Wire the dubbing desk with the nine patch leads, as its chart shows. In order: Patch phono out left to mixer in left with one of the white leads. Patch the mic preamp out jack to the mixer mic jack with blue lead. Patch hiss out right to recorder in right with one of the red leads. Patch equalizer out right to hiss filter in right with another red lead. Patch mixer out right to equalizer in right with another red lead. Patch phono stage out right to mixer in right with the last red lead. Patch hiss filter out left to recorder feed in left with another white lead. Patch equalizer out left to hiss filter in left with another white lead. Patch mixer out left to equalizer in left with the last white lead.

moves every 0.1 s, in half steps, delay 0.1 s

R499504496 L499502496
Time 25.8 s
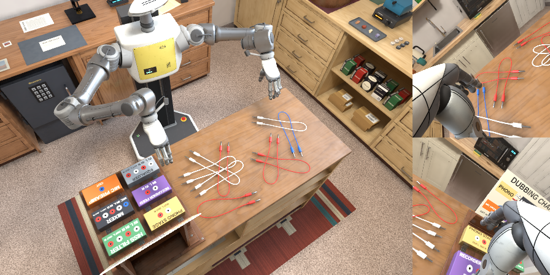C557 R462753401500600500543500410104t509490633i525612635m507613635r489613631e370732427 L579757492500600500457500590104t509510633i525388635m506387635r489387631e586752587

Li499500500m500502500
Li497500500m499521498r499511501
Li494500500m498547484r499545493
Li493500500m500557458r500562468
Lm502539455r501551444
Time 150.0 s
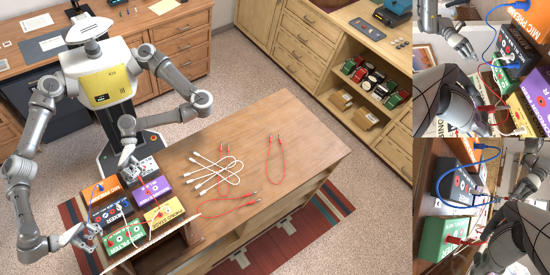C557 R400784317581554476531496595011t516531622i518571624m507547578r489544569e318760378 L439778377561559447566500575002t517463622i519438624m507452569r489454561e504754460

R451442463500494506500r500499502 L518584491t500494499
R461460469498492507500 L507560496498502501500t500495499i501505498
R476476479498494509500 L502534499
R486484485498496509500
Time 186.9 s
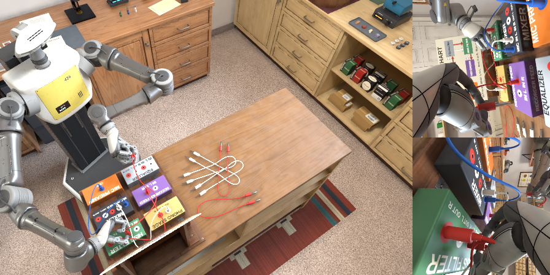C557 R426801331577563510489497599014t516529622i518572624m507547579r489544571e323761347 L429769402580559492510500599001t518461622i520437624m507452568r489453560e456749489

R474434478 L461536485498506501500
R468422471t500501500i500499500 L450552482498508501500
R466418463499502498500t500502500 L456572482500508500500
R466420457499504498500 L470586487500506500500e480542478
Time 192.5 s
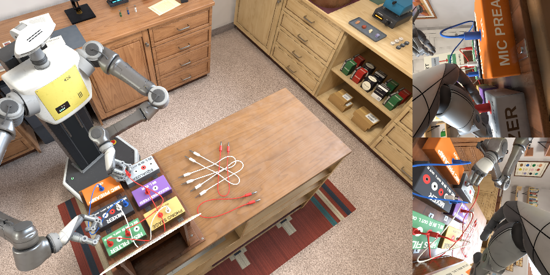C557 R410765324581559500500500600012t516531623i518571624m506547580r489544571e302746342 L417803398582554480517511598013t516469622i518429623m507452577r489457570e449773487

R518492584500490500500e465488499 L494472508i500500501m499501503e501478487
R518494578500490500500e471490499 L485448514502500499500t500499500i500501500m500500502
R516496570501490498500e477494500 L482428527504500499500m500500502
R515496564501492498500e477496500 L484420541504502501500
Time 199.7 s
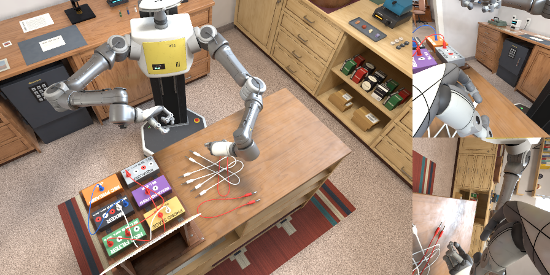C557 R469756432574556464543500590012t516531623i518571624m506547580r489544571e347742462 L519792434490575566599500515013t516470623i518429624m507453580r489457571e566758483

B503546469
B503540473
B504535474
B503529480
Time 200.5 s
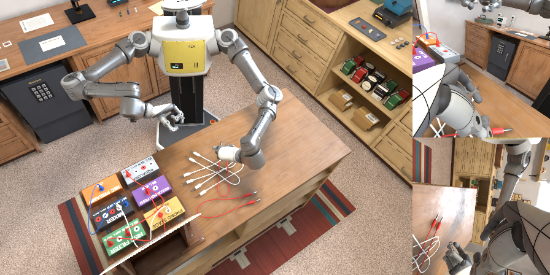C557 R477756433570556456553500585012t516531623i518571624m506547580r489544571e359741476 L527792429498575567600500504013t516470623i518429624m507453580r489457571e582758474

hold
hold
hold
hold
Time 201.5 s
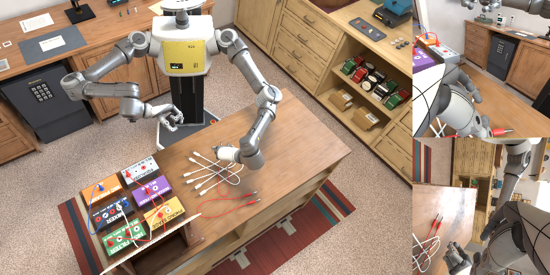C557 R476756433570556456553500585012t516531623i518571624m506547580r489544571e360741476 L526792429498575567600500504013t516470623i518429624m507453580r489457571e582758474

R527518518 L531556494500514500500
R535522522 L540572494502518499500e468514488
R532520519 L536566495502518499500e467500486
R522514513 L524542496500512500500e479494489
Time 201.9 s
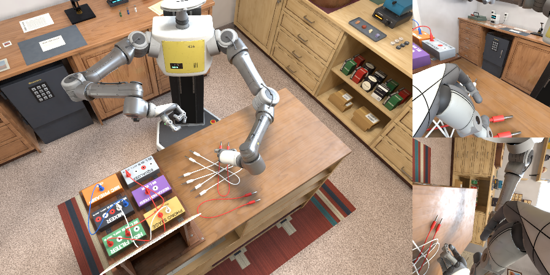C557 R481759437570556456553500585012t516531623i518571624m506547580r489544571e361742475 L533802428504574567600500494013t516470623i518429624m507453580r489457571e576761472

hold
L503504497
hold
hold
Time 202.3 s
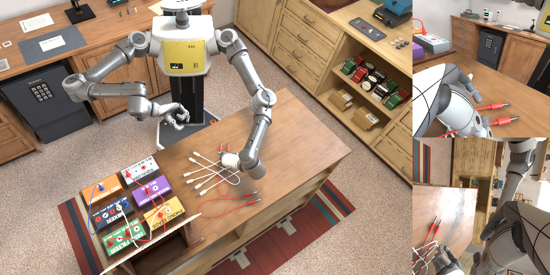C557 R483760438570556456553500585012t516531623i518571624m506547580r489544571e362742475 L534805428506574567600500491013t516470623i518429624m507453580r489457571e575760472

hold
hold
R506504498 L504504499
hold
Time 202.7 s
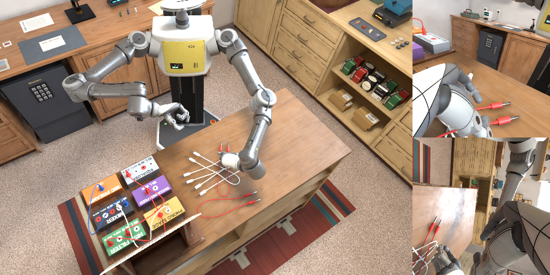C557 R483760438570556456553500585012t516531623i518571624m506547580r489544571e362742475 L535806428506574567600500491013t516470623i518429624m507453580r489457571e575760472

hold
hold
L504518514
L504534532
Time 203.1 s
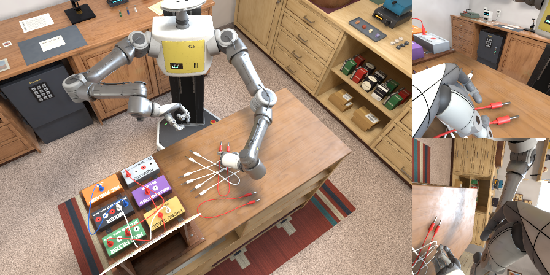C557 R483760438570556456553500585012t516531623i518571624m506547580r489544571e362742475 L535806429506574567600500491013t516470623i518429624m507453580r489457571e577761472

L507544544
L507542544
L506544540
L505544534
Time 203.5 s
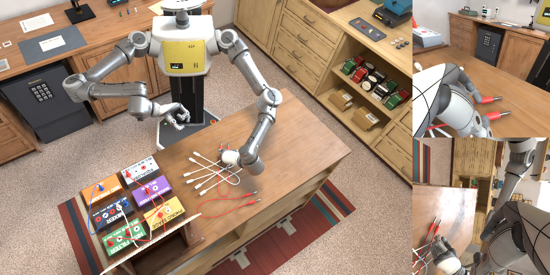C557 R483760438570556456553500585012t516531623i518571624m506547580r489544571e362742475 L536815438507575566600500490013t516470623i518429624m507453580r489457571e586767479

L509536518
L512524505
L510518497e499496498
L505518497
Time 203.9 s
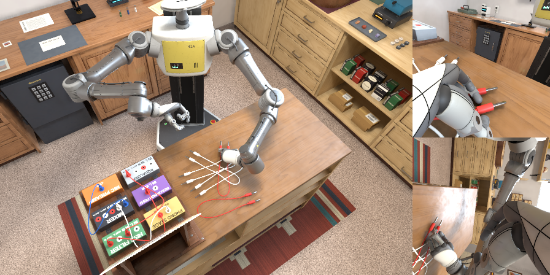C557 R483760438570556456553500585012t516531623i518571624m506547580r489544571e362742475 L537820441506574567600500491013t516470623i518429624m507453580r489457571e588770481

L503514497
Lr500500501
hold
Lt500499500
Lt500498500i500502500
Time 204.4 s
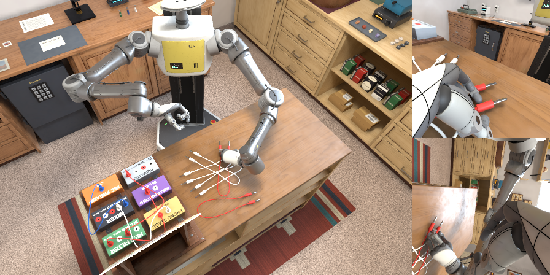C557 R483760438570556456553500585012t516531623i518571624m506547580r489544571e362742475 L537820441506575566600500491013t516469622i518429624m507453580r489457571e588769481

Lt501495500i501505500
hold
Lt501495500i501505500
Lt501495500i500505500
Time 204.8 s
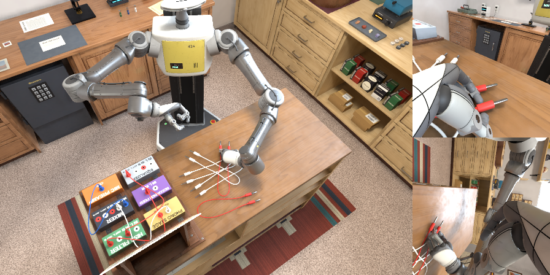C557 R483760438570556456553500585012t516531623i518571624m506547580r489544571e362742475 L537820441506575566600500491006t517465622i519433624m507453580r489457571e588769481

Lt501495500i500505500
Lt500499500i500501500
Lt500493498i501508497m500500499r500500499
Lt501486495i502515493m500500496r500500497
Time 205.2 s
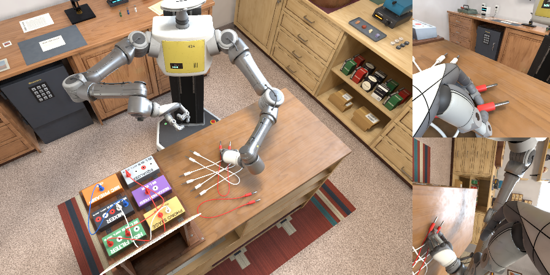C557 R483760438570556456553500585012t516531623i518571624m506547580r489544571e362742475 L537820441506575566600500491002t518462622i519435624m507453580r489457571e588770481

Lt502482493i504518490r500500497
L504504499t502482493m500500497r500500497
L504480499t502482493m500500497r500500497
L504450501t502483493m500500497r500500497
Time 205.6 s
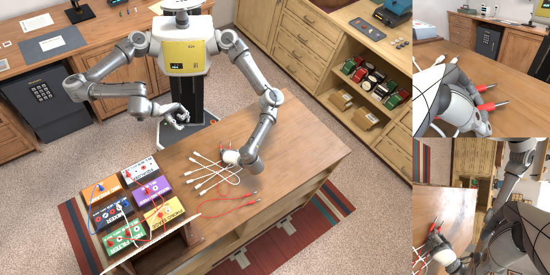C557 R483760438570556456553500585012t516531623i518571624m506547580r489544571e362742475 L537820441506575566600500490000t518461622i519437624m507453576r489456568e589769481

L504418501t502483493m500500497r500499497
R502502499 L505402505t501483493i503517491m500500497r500499497
L505396505500498500500t501483493m500500497r500499497e526440506
L506396507498494501500t502483493m500500497r500499497e529438507
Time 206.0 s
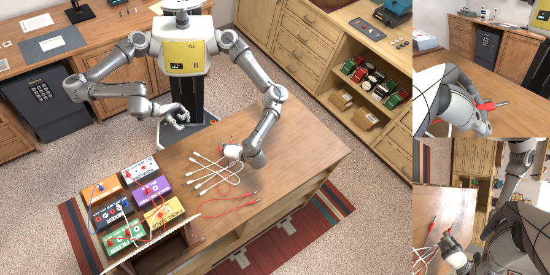C557 R483760438570556456553500585012t516531623i518571624m506547580r489544571e362742475 L538803442506575566600500491000t518461622i522437624m507453572r489455564e594760482

L508396506496494501500t502483493m500499497e527438509
L508398508496492501500t502483493r500499498e526442512
L508396508496492501500t502483493r500499499e521440511
R504502499 L506396509496492501500t502483493m500499499
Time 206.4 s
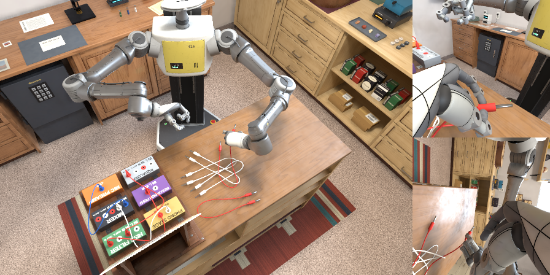C557 R483760438570556456553500585012t516531623i518571624m506547580r489544571e362742475 L539781444503577564600500495000t518461622i523438624m507452568r489454561e600748485

R504500499500498500500 L507396511496492501500t502483493
R506500500 L509398510496492501500t502483493
R509502502 L511396510496492501500t502483493
R509502504 L509398512496492501500t502483493e507438513
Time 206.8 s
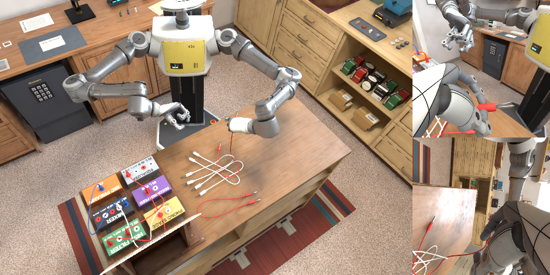C557 R484759438570556457552500585012t516531623i518571624m506547580r489544571e362742474 L540759446500580561600500501000t518461622i523438624m507451567r489454560e604737489

R509502504 L509396512494490502500t502483493e508436514
R510502506500498500500 L510396514494490500500t502483493e506440517
R513502509 L510396514494490500500t502483493e502442514
R515506511500498500500 L510400514494490500500t502483493e500444515
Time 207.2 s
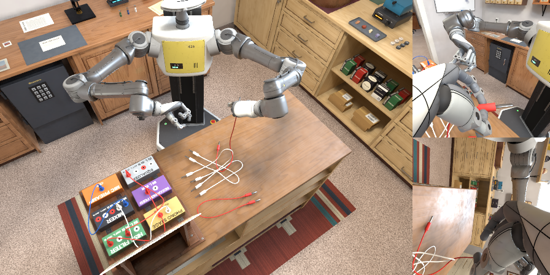C557 R485759440571556457552500586012t516531623i518571624m506547580r489544571e363742474 L541736449496582557600500508000t518461622i523438624m507451567r489454560e606725492

R517506510500498500500 L510398514494490500500t502483493e495442512
R520508513 L512396515492490500500t502483493e493440512
R523510517500496500500 L513396517492488500500t502483493e491440513
R526512520 L511398520491486498500t502483493e492442517
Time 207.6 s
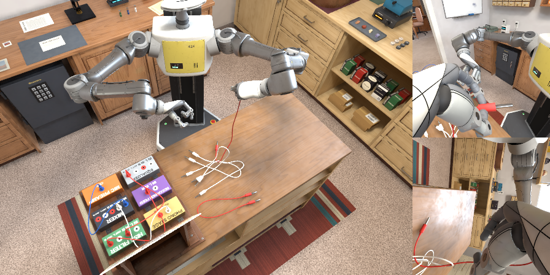C557 R489760443571556458551500586012t516531623i518571624m506547580r489544571e365742472 L543715453492586551599500515000t518461622i523438624m507451567r489454560e606714496

R530514521500496500500 L513400519491486498500t502483493e490442517
R533518524500496500500 L514400521491486498500t502483493e486438516
R537524530500496500500 L515400525489484497500t502483493
R541528533500496500500 L516404529486482495500
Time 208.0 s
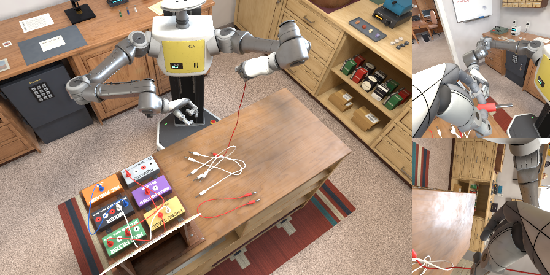C557 R495763448573556460548500588012t516531623i518571624m506547580r489544571e368742470 L545693457488589544597500526000t518461622i523438624m507451567r489454560e604703500

R547536539500494500500e518504489 L519414534484478496500
R550542543500492500500e522506488 L520440538482474494500e501470520
R544540536500494500500 L519500534484476494500e535492557
R531534525502496499500 L517556527488480493500e554510573
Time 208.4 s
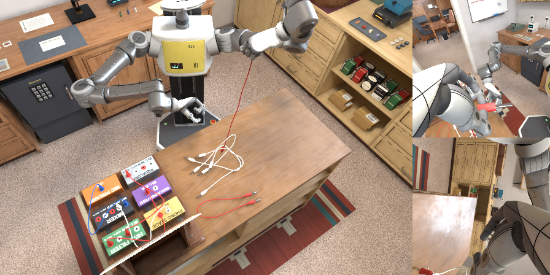C557 R504770457574556463544501590012t516531623i518571624m506547580r489544571e375744466 L547678464486594531591500541000t518461622i523438624m507451567r489454560e607698508

R518522512 L512574515493488496500
R507516504500498500500 L508562506
R503508497 L501536498
L501516496
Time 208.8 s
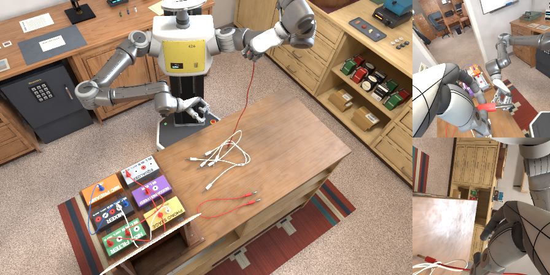C557 R507773459575556464543500590012t516531623i518571624m506547580r489544571e376745466 L549690468486596526588500548000t518461622i523438624m507451567r489454560e615702517

hold
R502502499
hold
hold
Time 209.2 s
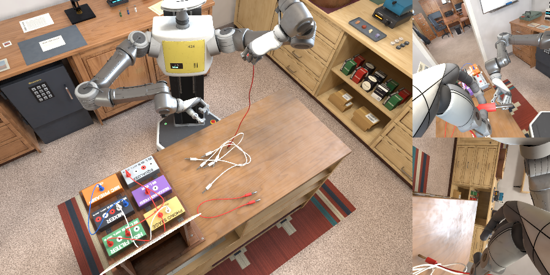C557 R507773459575556464543500590012t516531623i518571624m506547580r489544571e376745466 L549690468486596526588500548000t518461622i523438624m507451567r489454560e615702518

hold
L505504497
hold
R502502499
hold
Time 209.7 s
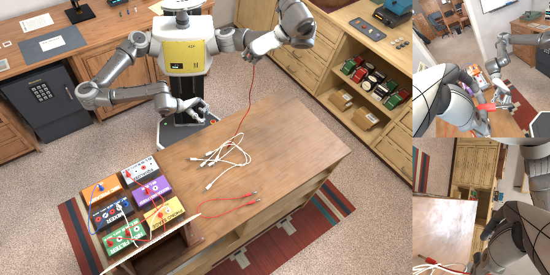C557 R507773459575556464543500590012t516531623i518571624m506547580r489544571e376745466 L549691468486596526588500548000t518461622i523438624m507451567r489454560e615702518

hold
L491502467
L482502437
L474498416
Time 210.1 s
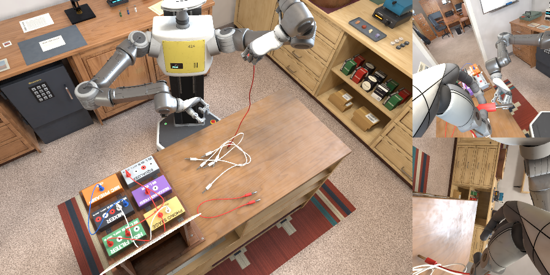C557 R507773460575556464543500590012t516531623i518571624m506547580r489544571e376745466 L548690464486596526588500548000t518461622i523438624m507451567r489454560e612702512

L475488411
L482470422
L490456438
L500442461e436450467
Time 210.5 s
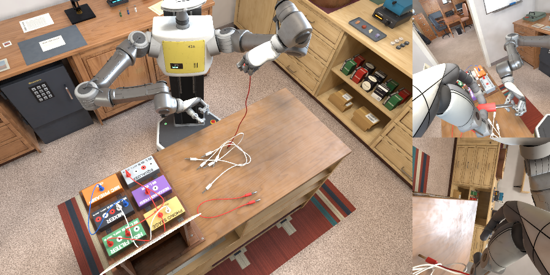C557 R507773459575556464543500590012t516531623i518571624m506547580r489544571e376745466 L543686448486595527588500547000t518461622i523438624m507451567r489454560e600698499

L510434477e439442479
L518428491e441440488
L524428498e440436499
L526438506e447426520
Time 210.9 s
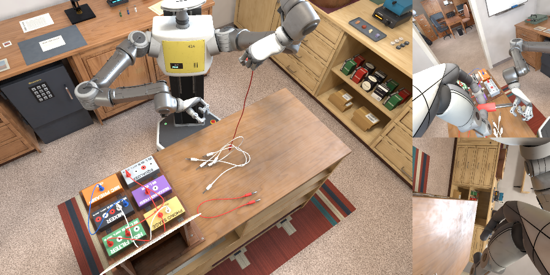C557 R507773459575556464543500590012t516531623i518571624m506547580r489544571e376745466 L545672444486595526588500547000t518461622i523438624m507451567r489454560e589687497

L523450510e452414539
L521458511500502500500e445406551
L518468508e432410549
R501504498 L518476508498498501500e436426541
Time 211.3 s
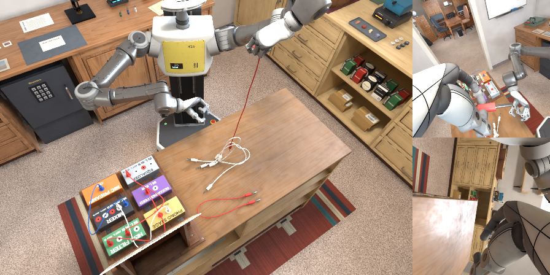C557 R507773459575556464543500590012t516531623i518571624m506547580r489544571e376745466 L549661446486595527589500546000t518461622i523438624m507451567r489454560e579670505

L517486504e456454528
L515494500498498499500e475474515
hold
hold
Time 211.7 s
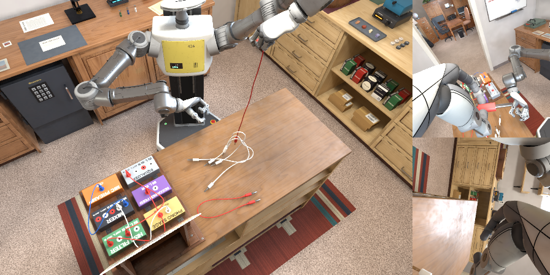C557 R507773459575556464543500590012t516531623i518571624m506547580r489544571e376745466 L551658447486596525588501547000t518461622i523438624m507451567r489454560e574664509

hold
hold
hold
hold
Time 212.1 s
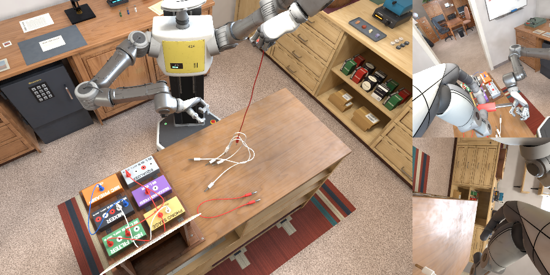C557 R507773459575556464543500590012t516531623i518571624m506547580r489544571e376745466 L551658447486596525588500547000t518461622i523438624m507451567r489454560e574664509

hold
hold
L503502497
hold
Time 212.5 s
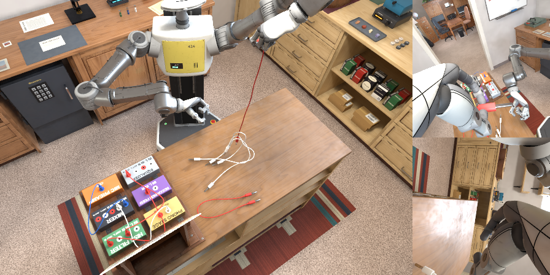C557 R507773459575556464543500590012t516531623i518571624m506547580r489544571e376745466 L551658447486596525588500548000t518461622i523438624m507451567r489454560e574664509

L503502497
hold
hold
hold
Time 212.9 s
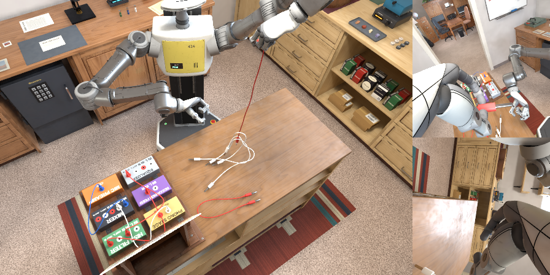C557 R507773459575556464543500590012t516531623i518571624m506547580r489544571e376745466 L551658447486596525588500547000t518461622i523438624m507451567r489454560e574664509

hold
hold
R519500495500516500500t500504500i500496500
R536496497500532500500t500503499i500497499e509464494
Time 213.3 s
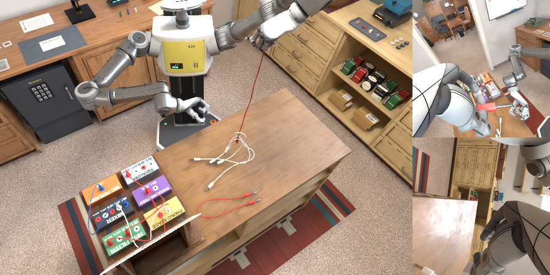C557 R507773459575556464544500590012t516531623i518571624m506547580r489544571e376743465 L551658447486596525588500548000t518461622i523438624m507451567r489454560e574664509

R547492504500538500500t501509498i501491497m500500498r500500498e522502490
R548490508500538500500t500501500i500499500m501500500r500499500e532562488
R546490503499538498500t500506498i501494498m500500499r500500499
R545490497499540496500t500497501i500501501m500501501r500500501
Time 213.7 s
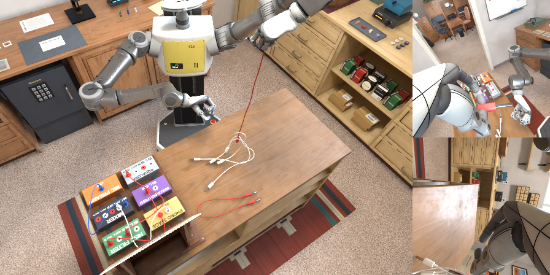C557 R515771459562557446565501576003t517537622i518566623m507547579r489543571e386751462 L551658447486596525588500548000t518461622i523438624m507451567r489454560e574664508

R547492498499542498500
R547490498499542498500
R548492494499538498500m500500501
R548494487499536498500
